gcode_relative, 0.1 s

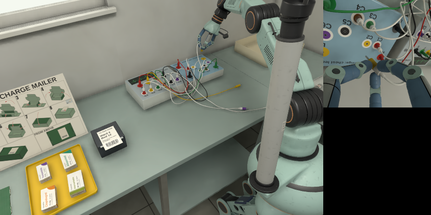R 642 -115 189, 15 45 -88, 13 87 47, 11, tips 0 -17 146, 11 2 145, -11 3 145. Base. Camera -297 667 785, 67 -35 -65, -51 -86 -6

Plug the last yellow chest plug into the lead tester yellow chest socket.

G91 G1 X8.1 Y8.5 Z-13.1 A4.9 B0.0 C-1.2 S0.0
